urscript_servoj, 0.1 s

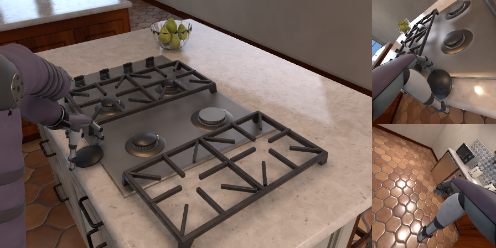R joints -41 17 2 96 -47 58 59, 564 22 227, 0 0 -100, 100 0 0, 114, tips 15 -24 137, 21 109 141, 4 109 141, -13 110 136, -28 111 118. L joints 111 -6 4 108 45 30 -60, -49 692 18, -1 1 -100, -20 -98 0, 104, tips 15 18 140, 24 -102 140, 6 -101 141, -9 -32 70, -22 -32 62. Torso joints 448. Camera 411 -19 635, -19 81 -55, 98 21 -2
servoj([-0.7189, 0.3018, 0.0414, 1.6799, -0.8186, 1.0198, 1.0359]) # right
rq_move(0) # right
set_thumb([0.015, -0.024, 0.137]) # right
set_index([0.021, 0.109, 0.141]) # right
set_middle([0.004, 0.109, 0.141]) # right
set_ring([-0.013, 0.110, 0.136]) # right
set_little([-0.028, 0.111, 0.118]) # right
servoj([1.9455, -0.0963, 0.0770, 1.8925, 0.7857, 0.5281, -1.0403]) # left
rq_move(23) # left
set_thumb([0.015, 0.018, 0.140]) # left
set_index([0.024, -0.102, 0.140]) # left
set_middle([0.006, -0.101, 0.141]) # left
set_ring([-0.009, -0.032, 0.070]) # left
set_little([-0.022, -0.032, 0.062]) # left
set_torso([0.448])

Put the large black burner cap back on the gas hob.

servoj([1.9482, -0.1141, 0.0795, 1.8809, 0.7504, 0.5513, -0.9984]) # left
rq_move(24) # left
set_thumb([0.015, 0.017, 0.140]) # left
set_little([-0.022, -0.032, 0.063]) # left
